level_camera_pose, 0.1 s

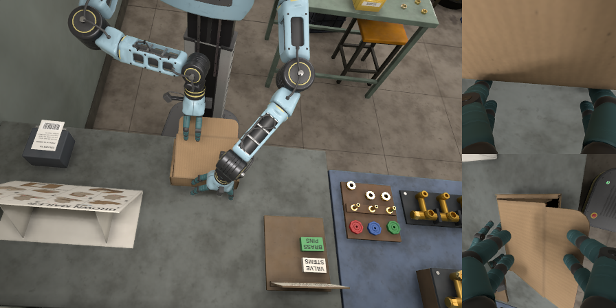R -21 881 536, -1 97 -26, 3 26 97, 69, tips 18 -42 131, 19 42 131, -19 42 131, -19 -42 131. L 57 1009 372, -17 98 2, 98 17 -3, 112, tips 19 66 131, 19 -66 131, -19 -66 131, -19 66 131. Base. Camera 1062, 10 89 45, 99 -12 0
R495720384499597474503526597069t500500500i500500500m500500500r500500500 L514752343483598502598517497112t500500500i500500500m500500500r500500500 B500500500

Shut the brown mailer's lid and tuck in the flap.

R495728387499598480503520598069i500501500m500501499r500499500
